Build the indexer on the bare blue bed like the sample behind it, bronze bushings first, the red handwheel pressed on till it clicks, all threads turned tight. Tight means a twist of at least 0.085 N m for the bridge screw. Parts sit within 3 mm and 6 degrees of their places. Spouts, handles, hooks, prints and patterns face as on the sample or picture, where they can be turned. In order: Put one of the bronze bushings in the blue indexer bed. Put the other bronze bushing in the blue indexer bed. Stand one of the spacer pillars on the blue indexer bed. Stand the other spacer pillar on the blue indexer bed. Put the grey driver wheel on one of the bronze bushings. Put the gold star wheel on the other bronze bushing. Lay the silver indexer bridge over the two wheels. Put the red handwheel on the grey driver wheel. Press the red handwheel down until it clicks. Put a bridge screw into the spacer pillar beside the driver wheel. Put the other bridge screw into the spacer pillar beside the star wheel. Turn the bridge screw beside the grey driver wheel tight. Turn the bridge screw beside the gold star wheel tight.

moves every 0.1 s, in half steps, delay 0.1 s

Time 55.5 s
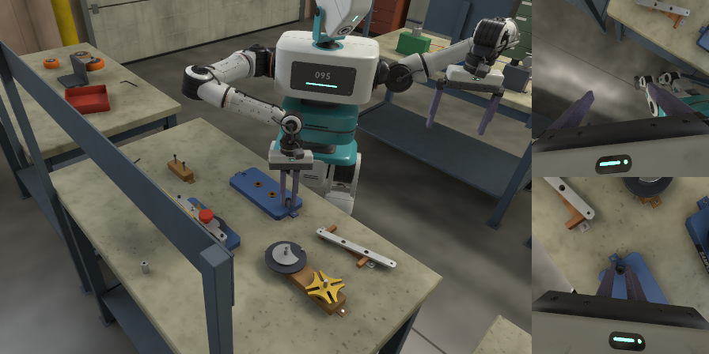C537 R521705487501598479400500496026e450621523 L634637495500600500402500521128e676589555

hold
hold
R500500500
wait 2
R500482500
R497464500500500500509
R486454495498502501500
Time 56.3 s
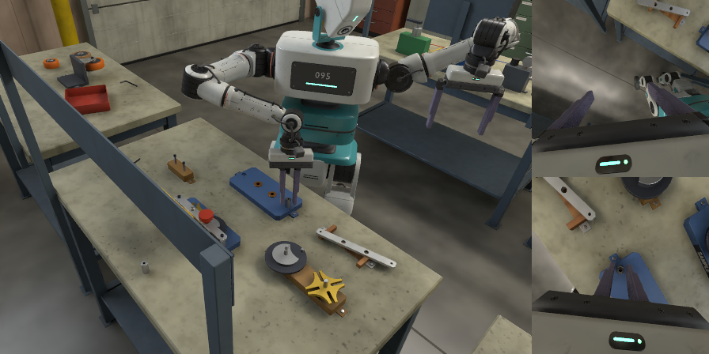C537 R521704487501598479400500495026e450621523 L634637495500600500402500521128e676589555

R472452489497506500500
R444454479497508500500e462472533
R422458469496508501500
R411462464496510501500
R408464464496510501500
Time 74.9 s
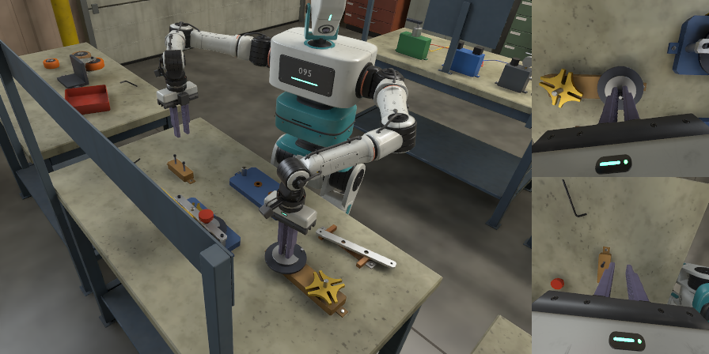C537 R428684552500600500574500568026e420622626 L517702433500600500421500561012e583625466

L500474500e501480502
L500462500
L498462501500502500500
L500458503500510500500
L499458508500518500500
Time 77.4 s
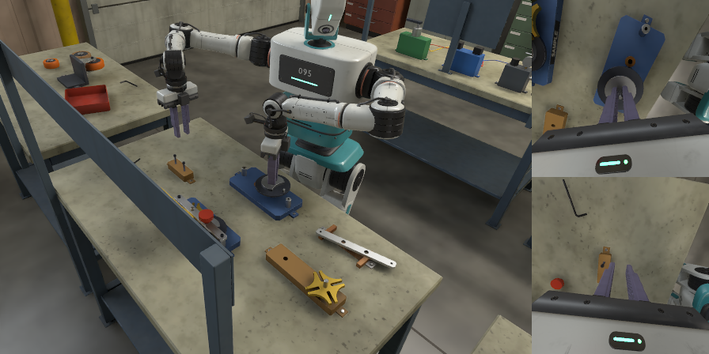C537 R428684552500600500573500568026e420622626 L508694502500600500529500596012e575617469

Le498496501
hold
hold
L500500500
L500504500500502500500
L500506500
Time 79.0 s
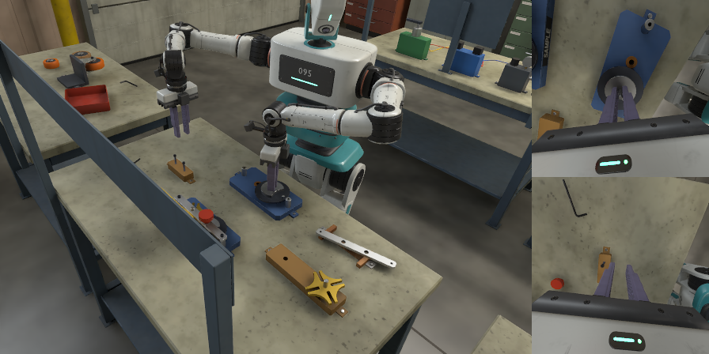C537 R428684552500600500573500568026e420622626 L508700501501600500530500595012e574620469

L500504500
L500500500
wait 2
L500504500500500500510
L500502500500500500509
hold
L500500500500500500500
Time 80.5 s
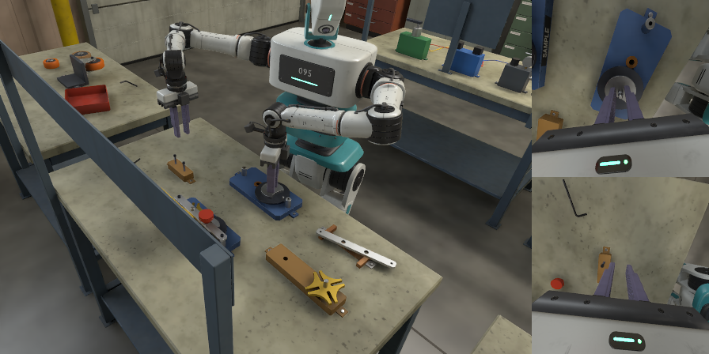C537 R428684552500600500573500568026e420622626 L508700501500600500530500595021e574620469

L502454499500492500510e505470504
L506454488500482500500
L511458472500472500500
L518468447500466500500
L525480424500466500500
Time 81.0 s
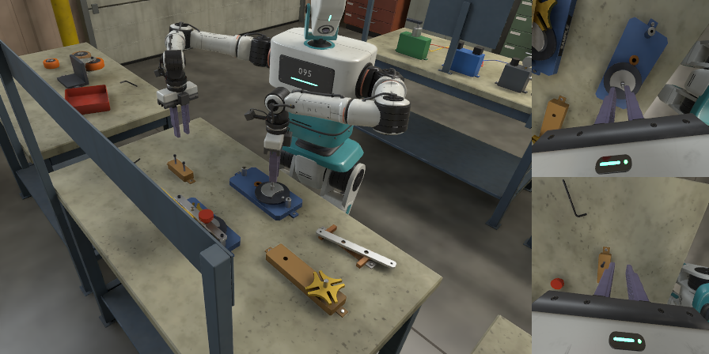C537 R428684552500600500573500568026e420622626 L509688498500600500517500599021e578613469

L530492410502466499500
L532500403500464500500
L532504403499464498500e546504495
L532504406499466498500e539498498
L532502406500464500500
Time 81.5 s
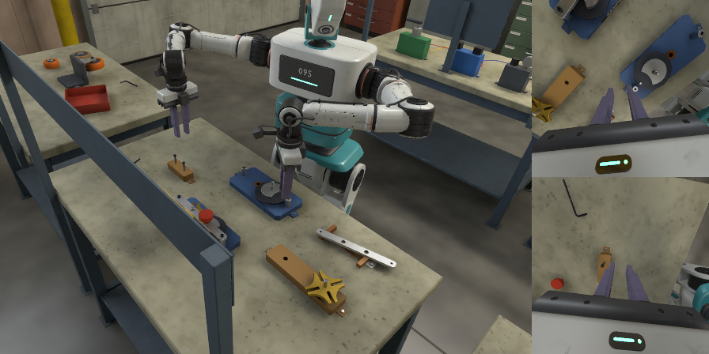C537 R428683552500600500573500568026e420622626 L518685474500600500483500599031e592614467

L532502406498464501500
L532504406497464500500
L531504404499464498500
L531504404499464498500
L534504405497464500500
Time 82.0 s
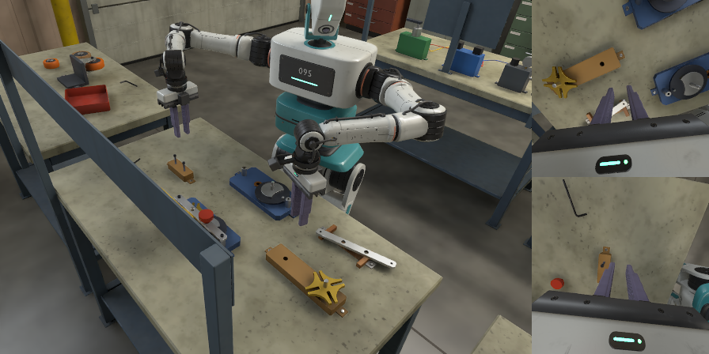C537 R428684552500600500573500568026e420622626 L526686448500600501450500587031e599616467

L534502405498464501500e497502500
L532502406498466501500e483500498
L531502404497466500500
L530506407499466498500
L526510418497470500500
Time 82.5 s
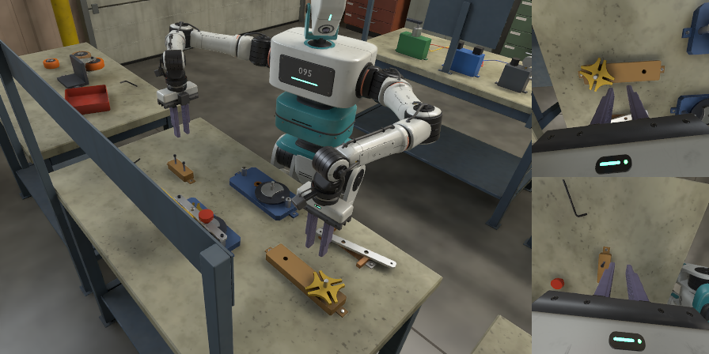C537 R428683552500600500573500568026e420622626 L536687421500600501424500565031e596618466

L519516436497472500500
L511518462497480500500
L502516486497490500500
L498508497
L500504500500498500500
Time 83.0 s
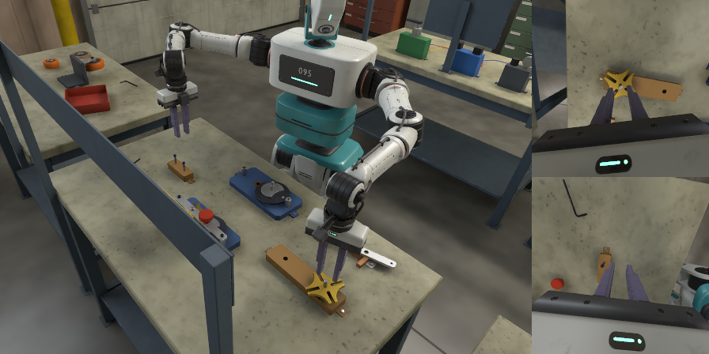C537 R428684552500600500573500568026e420622626 L541691407500600500412500547031e587622466

L500502500
hold
L498502501
L501514502
L503528500
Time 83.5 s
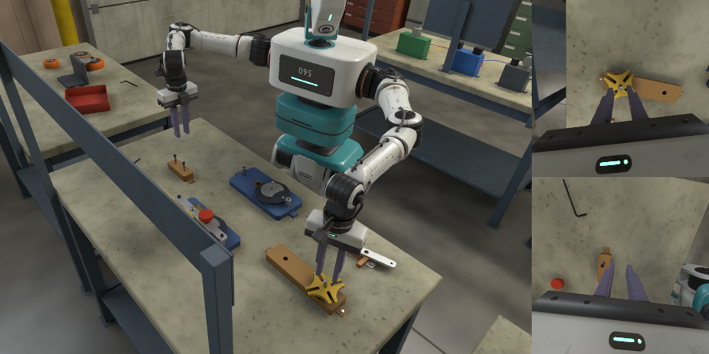C537 R428684552500600500573500568026e420622626 L541692407500600500411500546031e587622466

L501532502
L498530501
L500528500
L500524500
L500514500
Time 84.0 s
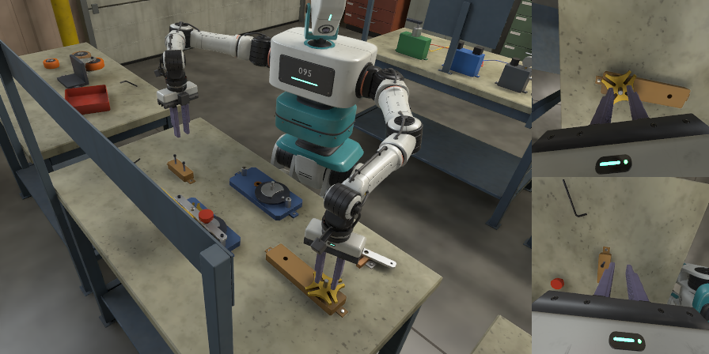C537 R428684552500600500573500568026e420622626 L541699407500600500411500546031e587626466

hold
hold
L500500500500502500470
hold
hold
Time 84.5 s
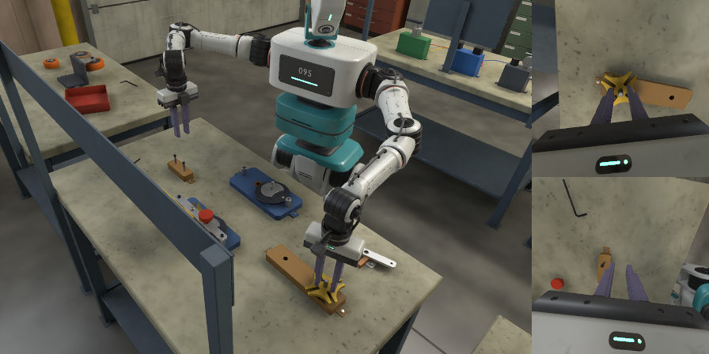C537 R428684552500600500573500568026e420622626 L541701407500600500412500547031e587627466

hold
hold
hold
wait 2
L500482500
L498462501e501474502
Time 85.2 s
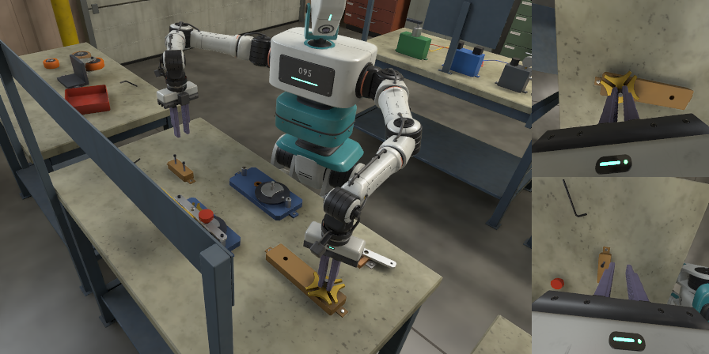C537 R428684552500600500573500568026e420622626 L541701407500600500412500547011e587627466

L495444506498502501500
L488436517500504500500
L468444541500506500500
L448462567500508500500
L440480583500510500500
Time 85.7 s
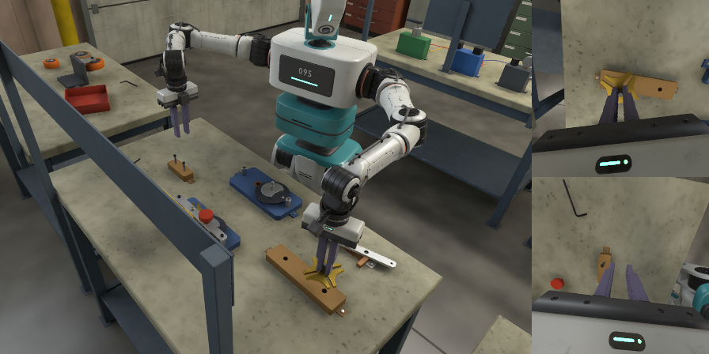C537 R428683552500600500573500568026e420622626 L539690410500600500412500548011e590620466

L436490585502508499500e495486504
L438496587503508500500e487488502
L437498590501508502500e482486503
L444498592500508500500
L449496596502510499500
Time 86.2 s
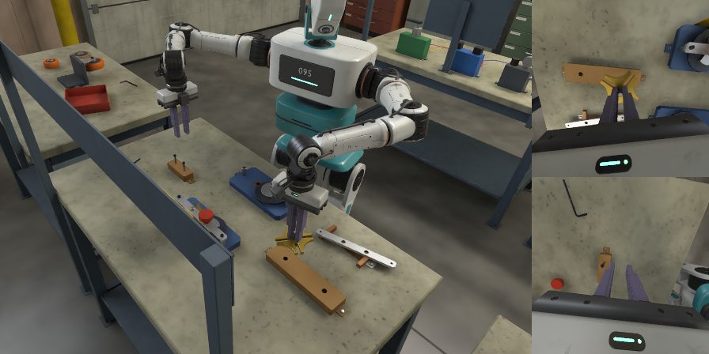C537 R428684552500600500573500568026e420622626 L520686435500600499417500556011e588616467

L453496598501510502500
L459498598501508502500
L463496600501508502500e475486506
L467496602502508499500
L472498603502508499500
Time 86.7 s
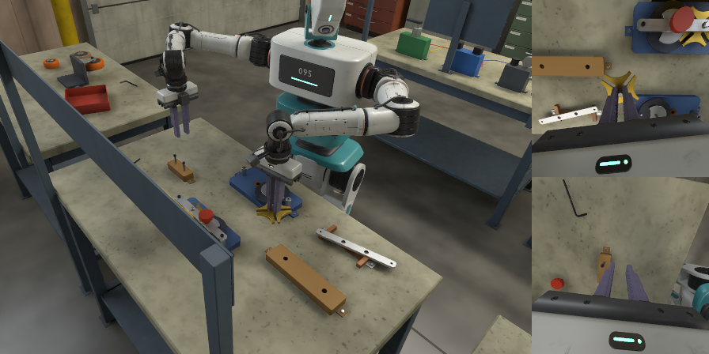C537 R428683552500600500573500568026e420622626 L508686460500600499422500562011e582613468

L475498604501508502500
L479498606501508502500
L482498606502508499500e459484516
L479498606502508499500
L480502603500508500500
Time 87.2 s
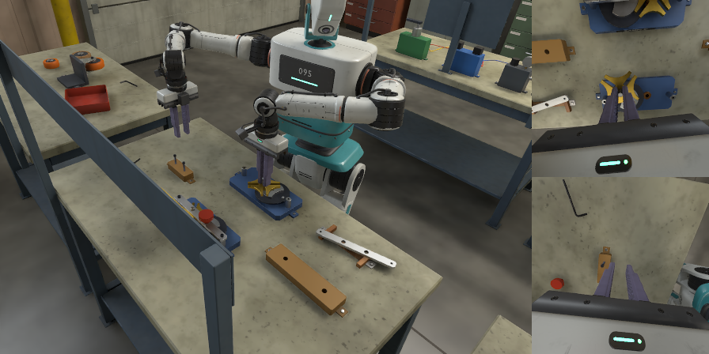C537 R428683552500600500573500568026e420622626 L501686489500600500427500568011e572611471

L484518595501508502500
L488532577503508500500
L494536545502508499500
L495530516
L500516503
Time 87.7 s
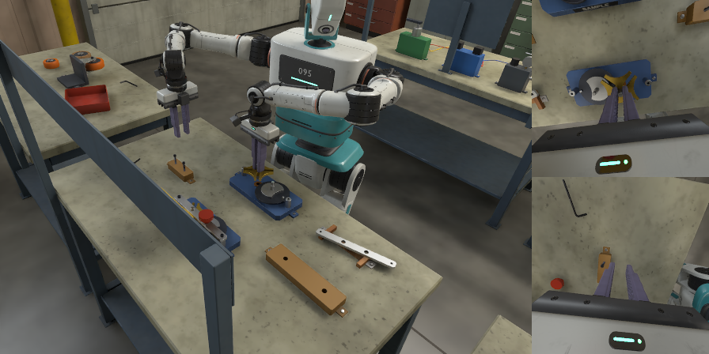C537 R428684552500600500573500568026e420622626 L497692514500600500433501574011e560612476

L502504499
hold
L500498500
hold
L500502500
L500506500
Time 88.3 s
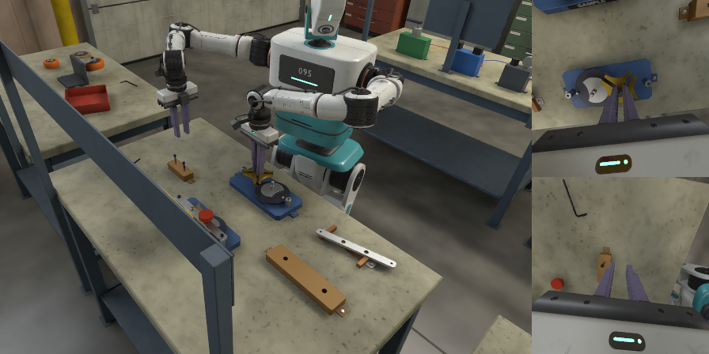C537 R428684552500600500573500568026e420622626 L496694514500600500433500574011e559614476

L501508502
L501508502
L501508502
L500508500
L500508500
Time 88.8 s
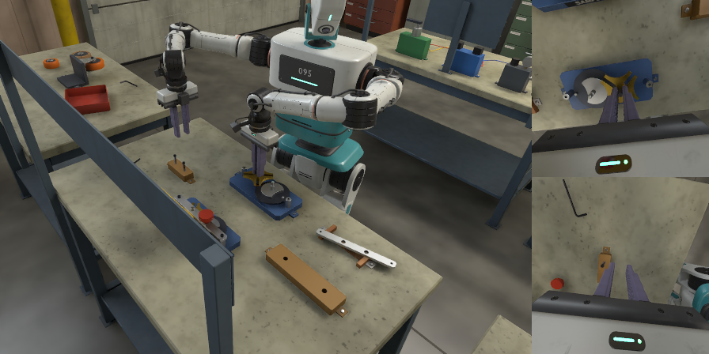C537 R428684552500600500573500568026e420622626 L497696514500600500433500574011e559615476

L500508500
L500508500
L500508500
L500508500
L500508500
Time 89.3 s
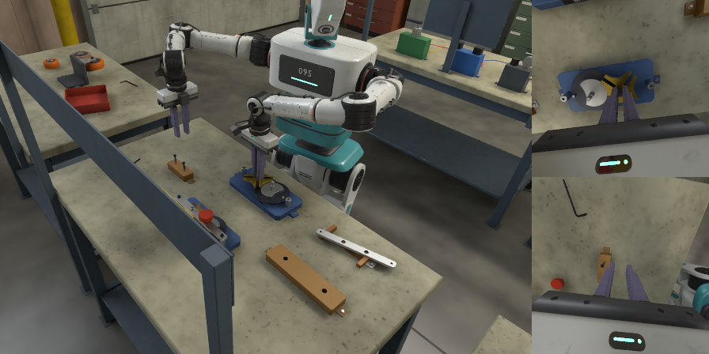C537 R428684552500600500573500568026e420622626 L497699514500600500433500574011e559617476

L500508500
L500506500
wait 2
L500502500500500500510
L500500500500500500509
hold
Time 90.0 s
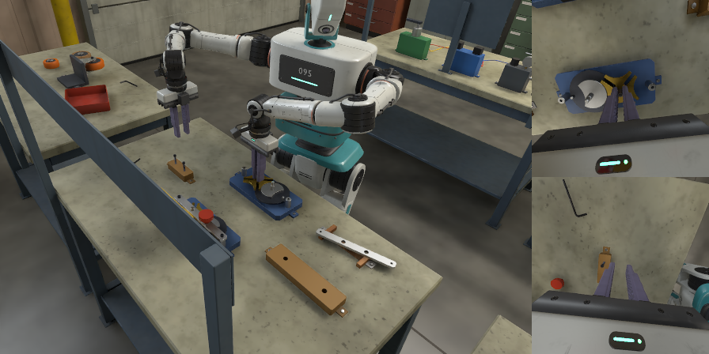C537 R428683552500600500573500568026e420622626 L497701514500600500433500574011e559618476

hold
hold
hold
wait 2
L500482500e500484503
L500464500e504476502
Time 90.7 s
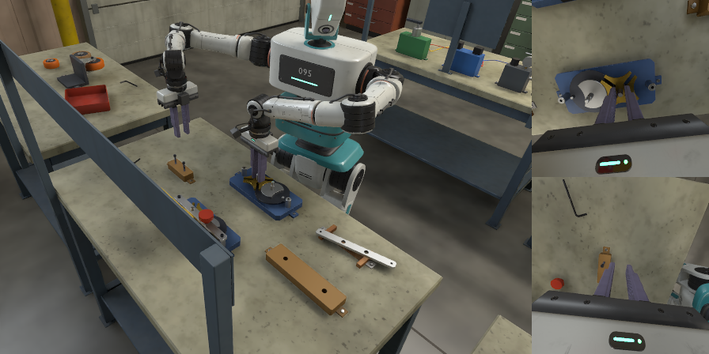C537 R428684552500600500573500568026e420622626 L497701514500600500433500574020e559618476

L503454498500508500500e512474499
L511452492500518500522
L528458474500528500500
L547468452500534500500
L565484436500534500500
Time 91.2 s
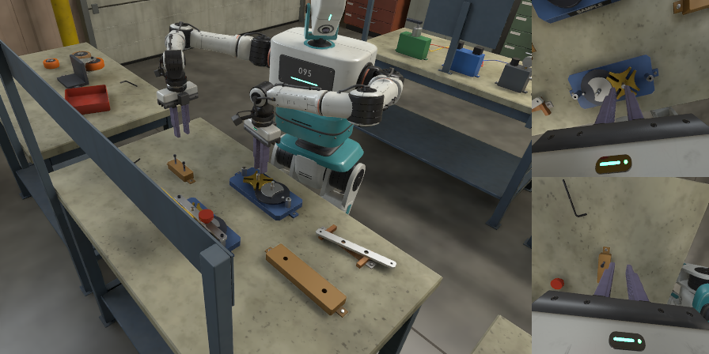C537 R428684552500600500573500568026e420622626 L500690512500600500443500582020e564611474

L574498429500532500500
L576504425502532499500e598508477
L576506425500534497500e598508484
L576508425499536498500e596514491
L576508425499536498500e598516497
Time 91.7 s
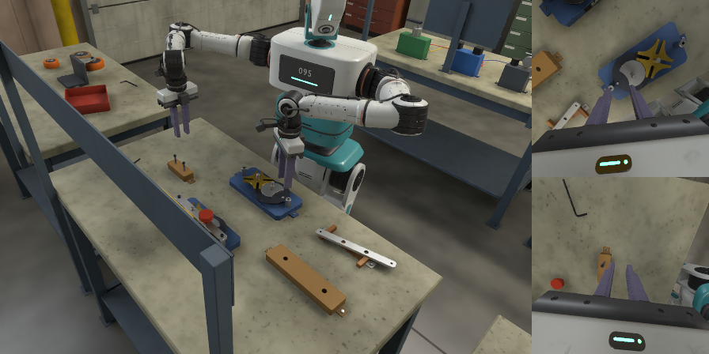C537 R428684552500600500573500568026e420622626 L519689492500600500472499596042e590613467

L576506425499534498500e591514504
L576508425499534498500e590514510
L576508425499536498500e584516515
L576506425499536498500e577512520
L576506425499534498500
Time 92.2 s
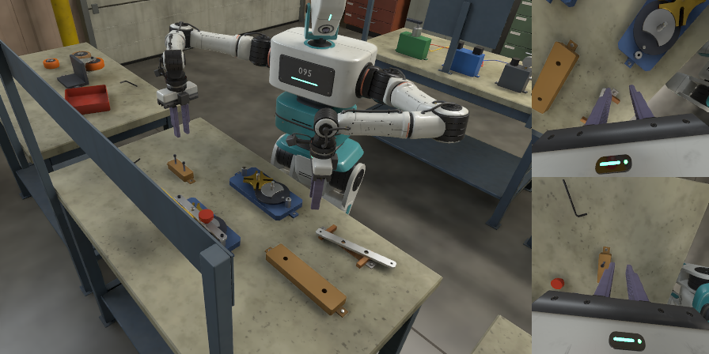C537 R428683552500600500573500568026e420622626 L541691472500600500506500600042e616618469

L575506426499534498500
L575512426500534500500
L572518429500534500500
L556530445497532500500
L537538462497530500500
